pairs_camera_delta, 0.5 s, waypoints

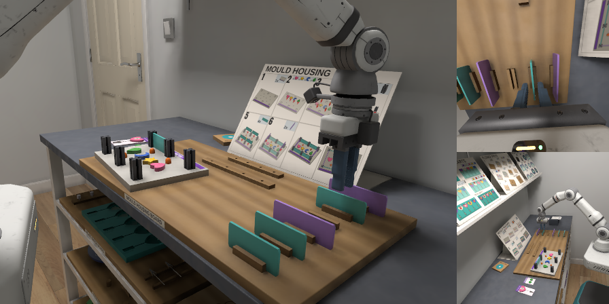R 204 53 610, -2 96 27, 76 -16 63, 20. Camera 305, 2 -96 -29

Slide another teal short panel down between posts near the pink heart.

position x=-1 y=+32 z=+9 rotation rx=+0.5 ry=-0.2 rz=-0.2 grip=-4
